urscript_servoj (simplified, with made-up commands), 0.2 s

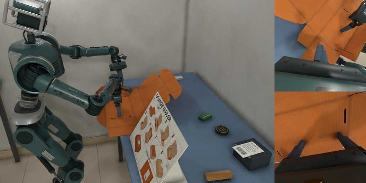R joints 58 17 -76 87 59 -92 67, 450 -32 795, 2 0 -100, -2 -100 0, 109. L joints 49 49 -48 91 87 -74 -36, 516 204 885, 15 -53 -83, -92 -39 8, 0. Torso joints 382. Base. Camera 299 -1402 1649, 17 87 -47, 98 -21 -2
right: servoj([1.0193, 0.2918, -1.3274, 1.5205, 1.0295, -1.5971, 1.1717])
right: rq_move(1)
left: servoj([0.8497, 0.8484, -0.8386, 1.5944, 1.5226, -1.2923, -0.6356])
left: rq_move(255)
set_torso([0.382])
set_base([0.000, 0.000, 0.0000])

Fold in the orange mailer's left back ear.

right: servoj([1.0000, 0.2989, -1.3358, 1.5103, 1.0297, -1.5742, 1.1523])
right: rq_move(0)
left: servoj([0.8563, 0.7813, -0.7863, 1.3278, 1.5762, -1.2333, -0.7490])
